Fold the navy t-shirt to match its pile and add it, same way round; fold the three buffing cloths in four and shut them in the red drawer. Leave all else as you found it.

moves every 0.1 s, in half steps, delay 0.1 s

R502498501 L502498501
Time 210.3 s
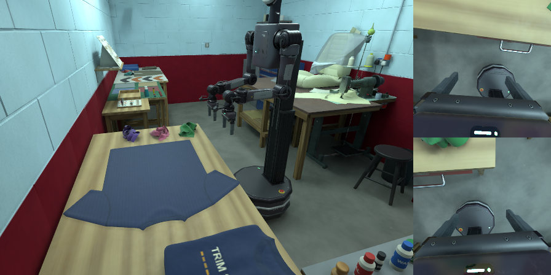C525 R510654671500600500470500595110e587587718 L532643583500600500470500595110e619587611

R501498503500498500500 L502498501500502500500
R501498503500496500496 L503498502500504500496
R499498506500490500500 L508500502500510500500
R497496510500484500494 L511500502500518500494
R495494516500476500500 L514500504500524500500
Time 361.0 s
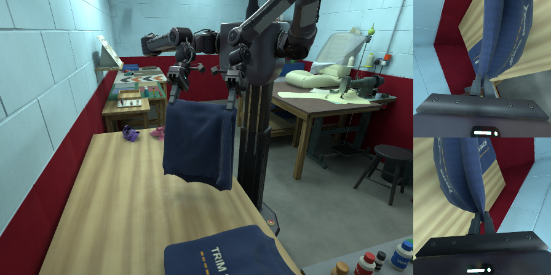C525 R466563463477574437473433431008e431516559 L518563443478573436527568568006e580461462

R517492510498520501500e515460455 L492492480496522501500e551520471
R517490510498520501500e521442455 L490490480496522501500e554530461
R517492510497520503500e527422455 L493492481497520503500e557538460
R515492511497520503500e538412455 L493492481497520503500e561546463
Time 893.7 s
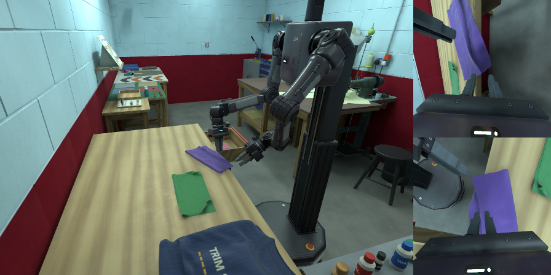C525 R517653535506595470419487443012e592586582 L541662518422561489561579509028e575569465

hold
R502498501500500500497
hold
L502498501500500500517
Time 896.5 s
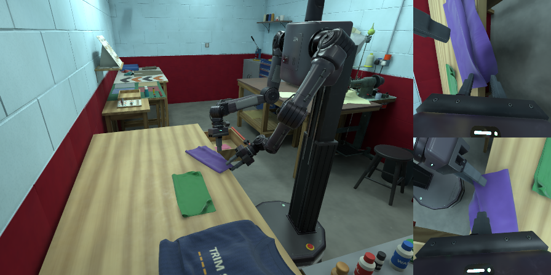C525 R517653535506595470419487443000e592586582 L528668516422562489561579509038e582574462

L501498498500500500497
hold
L502498501
L503498503499500502497
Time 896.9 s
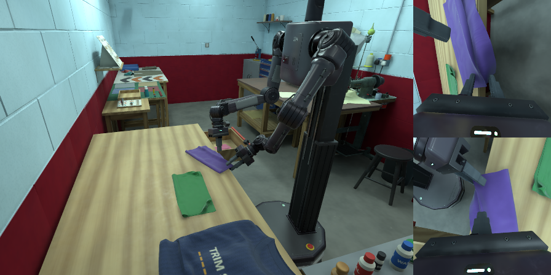C525 R517653535506595470419487443000e592586582 L528667516422562489561579509032e582573462

L504494501
L504490499500500500497
L503486499
L504484501500500500497
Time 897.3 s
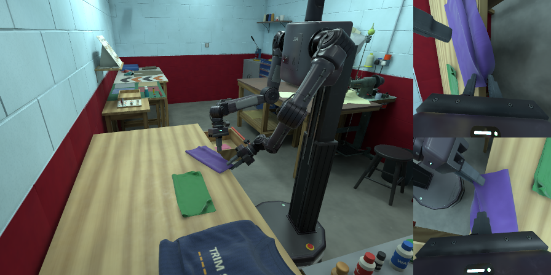C525 R517653535506595470419487443000e592586582 L529667516422561489561579509026e582573462

L504486501
L504488501500500500497
L502492501
L502496501500500500497
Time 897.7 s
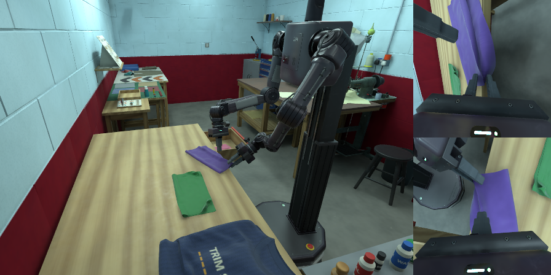C525 R517653535506595470419487443000e592586582 L529664516422562489561579509020e581572461

hold
L500498500500500500497
hold
L502498501499500502497
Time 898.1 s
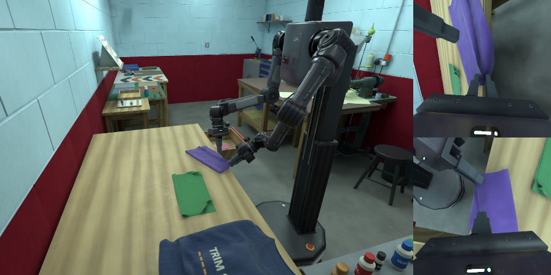C525 R517653535506595470419487443000e592586582 L529663516422562489561579509014e581572460

hold
L502498501500500500497
hold
L502498501500500500497
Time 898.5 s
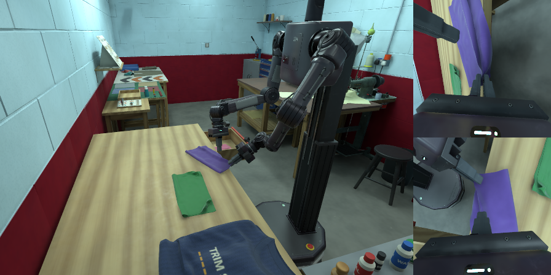C525 R517653535506595470419487443000e592586582 L529663516422561489561579509006e581572461

hold
hold
L502500501500500500518
hold
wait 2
